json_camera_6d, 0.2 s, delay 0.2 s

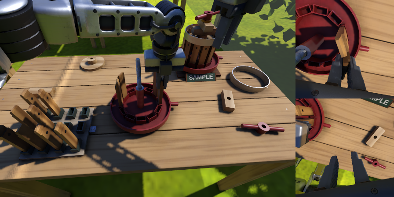R 194 -150 366, -1 66 76, 83 -42 37, 25. L 47 -47 480, 0 65 76, 100 -5 4, 11. Base. Head -3 49. Camera 466, 0 -65 -76
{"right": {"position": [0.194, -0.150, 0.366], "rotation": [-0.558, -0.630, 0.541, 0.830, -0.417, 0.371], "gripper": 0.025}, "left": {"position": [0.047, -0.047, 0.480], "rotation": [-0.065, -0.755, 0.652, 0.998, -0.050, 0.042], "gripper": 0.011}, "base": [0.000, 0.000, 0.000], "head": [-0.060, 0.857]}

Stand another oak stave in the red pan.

{"right": {"position": [0.194, -0.150, 0.366], "rotation": [-0.558, -0.629, 0.541, 0.830, -0.417, 0.371], "gripper": 0.025}, "left": {"position": [0.047, -0.048, 0.478], "rotation": [-0.065, -0.755, 0.652, 0.998, -0.050, 0.042], "gripper": 0.025}, "base": [0.000, 0.000, 0.000], "head": [-0.062, 0.856]}
